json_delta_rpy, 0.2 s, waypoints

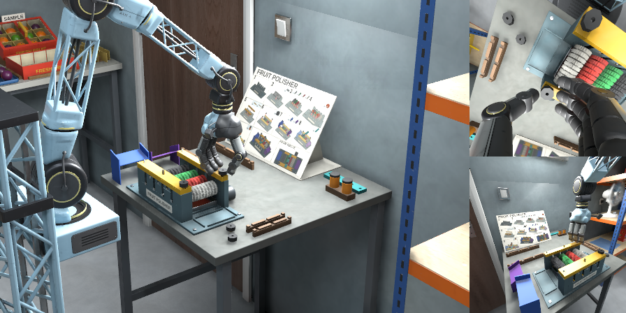R 539 -113 144, -1 0 -100, -40 92 0, 32, tips 0 -29 176, 30 26 178, 0 27 178, -30 27 178. Base. Camera -761 -1801 1104, 57 72 -40, 78 -62 0

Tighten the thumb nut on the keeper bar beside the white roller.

{"arm": {"position": {"x": -0.5, "y": -0.8, "z": -0.1}, "rotation": {"roll": 0.0, "pitch": 0.0, "yaw": 22.0}, "thumb": {"thumb_x": 0.0, "thumb_y": 0.2, "thumb_z": 0.0}, "index": {"index_x": 0.0, "index_y": 0.1, "index_z": -0.1}, "middle": {"middle_x": 0.0, "middle_y": -0.1, "middle_z": 0.3}, "ring": {"ring_x": 0.0, "ring_y": 0.1, "ring_z": -0.1}}}
